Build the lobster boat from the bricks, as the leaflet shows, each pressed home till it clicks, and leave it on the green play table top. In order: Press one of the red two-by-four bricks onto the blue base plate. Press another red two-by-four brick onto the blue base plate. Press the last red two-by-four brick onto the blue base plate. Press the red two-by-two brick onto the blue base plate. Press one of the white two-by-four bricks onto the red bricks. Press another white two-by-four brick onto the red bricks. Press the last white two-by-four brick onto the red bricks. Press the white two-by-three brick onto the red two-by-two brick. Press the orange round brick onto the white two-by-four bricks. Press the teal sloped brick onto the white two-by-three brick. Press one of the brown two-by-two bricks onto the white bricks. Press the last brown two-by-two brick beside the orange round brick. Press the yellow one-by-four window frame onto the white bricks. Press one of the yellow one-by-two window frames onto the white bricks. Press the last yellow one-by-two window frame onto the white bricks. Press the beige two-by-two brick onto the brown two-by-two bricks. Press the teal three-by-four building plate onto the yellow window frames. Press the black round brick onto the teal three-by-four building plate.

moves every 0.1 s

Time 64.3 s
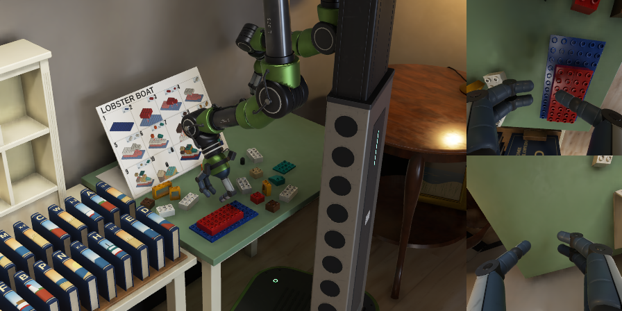C530 R527766815500600500416500446042t500470646i512529647m488529647e573685750 L487786682499600500573500432030t500524629i512477631m488477631e530684647

L510477504500501500500t500498500i500502500m500502500
L518482509500502499500t500498499i500502499
L530490516500504499500t500501500i500500501m500500501
L542498523500505499500t500500501i500500501
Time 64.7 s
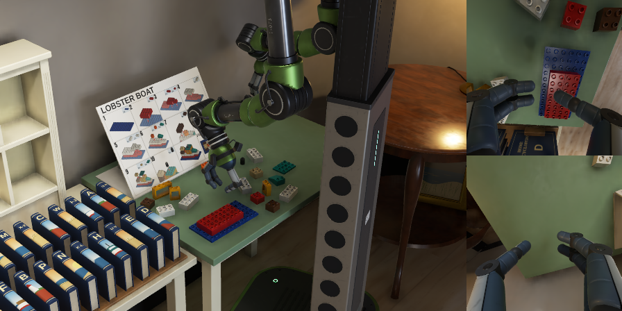C530 R527766815500600500416500446042t500470646i512529647m488529647e573685750 L493780686500600499571500430027t500522629i512479631m488479631e532683643

L553505528500507499500t500500501i500500501
L559510531501507499500i500500499m500501500
L558511529501507499500
L551512525501506499500
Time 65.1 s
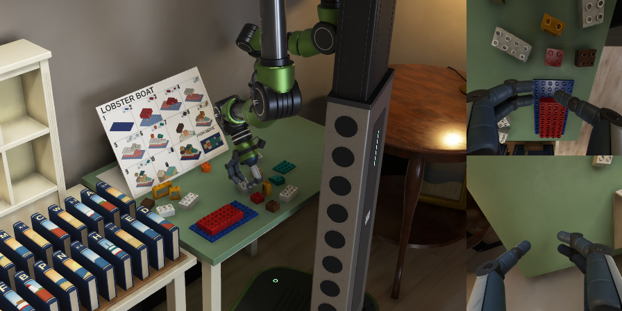C530 R527766815500600500416500446042t500470646i512529647m488529647e573685750 L510783695499600499566500425026t500522630i512479630m488479631e525683639

L537515517
L525518511
L513516506501501499500
L506511503
